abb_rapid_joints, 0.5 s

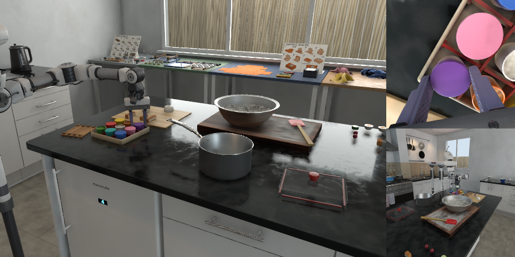R joints -2 97 89 87 83 91 51, 659 -383 46, 0 -1 -100, -68 73 0, 48. Torso joints 654. Base. Camera -433 -1302 557, 81 47 -36, 50 -87 0
MoveAbsJ [-1.7,96.7,88.9,87.4,83.3,91.0,51.0], vmax, fine, tool0;
g_MoveTo 47.7;
Set_torso [654.1];
Set_base [0.0,0.0,0.0];

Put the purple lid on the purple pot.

MoveAbsJ [-1.7,96.6,89.0,87.5,83.3,90.9,51.0], vmax, fine, tool0;
g_MoveTo 65.7;
Set_base [0.0,0.1,0.0];
